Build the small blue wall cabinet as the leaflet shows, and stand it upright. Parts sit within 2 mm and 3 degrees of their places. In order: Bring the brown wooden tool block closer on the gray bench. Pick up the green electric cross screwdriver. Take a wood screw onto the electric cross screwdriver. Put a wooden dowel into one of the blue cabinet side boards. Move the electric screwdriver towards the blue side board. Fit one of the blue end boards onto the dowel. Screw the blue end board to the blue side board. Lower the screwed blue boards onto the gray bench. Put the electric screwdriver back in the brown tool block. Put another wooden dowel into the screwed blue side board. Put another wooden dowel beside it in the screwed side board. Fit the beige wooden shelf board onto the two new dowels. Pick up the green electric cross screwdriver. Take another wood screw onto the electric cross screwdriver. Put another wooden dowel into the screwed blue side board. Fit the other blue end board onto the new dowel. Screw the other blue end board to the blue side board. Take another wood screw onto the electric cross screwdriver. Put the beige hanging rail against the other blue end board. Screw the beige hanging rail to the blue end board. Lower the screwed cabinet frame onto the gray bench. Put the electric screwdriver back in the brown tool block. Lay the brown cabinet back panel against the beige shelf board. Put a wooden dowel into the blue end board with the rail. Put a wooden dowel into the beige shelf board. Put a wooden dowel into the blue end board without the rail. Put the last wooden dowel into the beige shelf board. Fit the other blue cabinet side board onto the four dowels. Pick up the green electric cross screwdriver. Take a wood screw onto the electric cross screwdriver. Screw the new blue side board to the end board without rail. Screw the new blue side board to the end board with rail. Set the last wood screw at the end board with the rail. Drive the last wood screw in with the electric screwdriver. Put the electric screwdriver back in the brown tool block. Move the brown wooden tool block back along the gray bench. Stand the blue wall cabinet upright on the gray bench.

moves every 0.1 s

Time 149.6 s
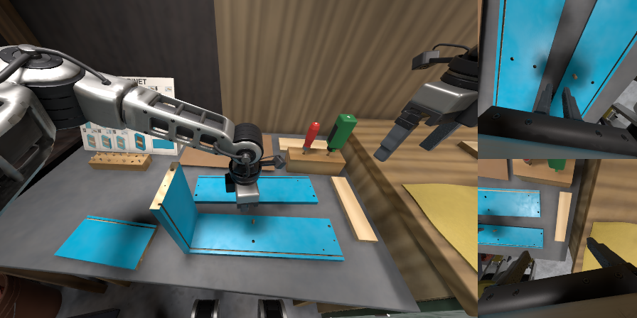C544 R582554311500600500596500527110e625516255 L501601311500600500511500401020e433521305 E500544

L456491541500495500500
L453492540500495500500
L451494538500494501500e467495488
L449495535500494501500
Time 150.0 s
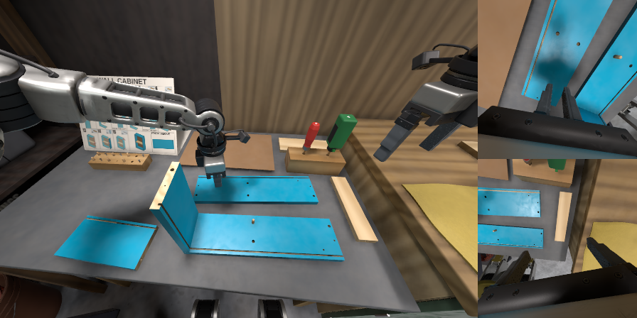C544 R582554311500600500596500527110e625516255 L484598326500600500517500401020e418520301 E500544

L448496532500494500500
L446498530500494500500
L444500528500494500500
L443500525500494500500
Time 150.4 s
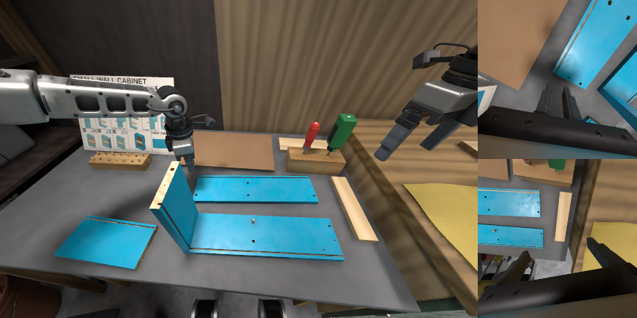C544 R582554311500600500596500527110e625516255 L458596341500600499527499404020e406521295 E500544

L443501523501494501500
L442501521501494501500
L441502519500494500500e484504488
L440502517500494500500e487503490
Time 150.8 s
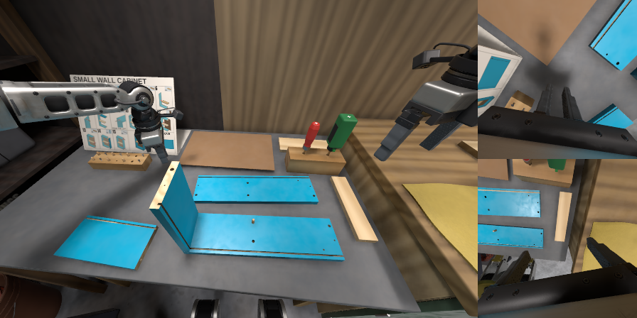C544 R582554311500600500596500527110e625516255 L433597350500600500536499407020e397523289 E500544

L440503514501494501500
L440504512501493501500
L439504511500493500500
L441503510500493500500
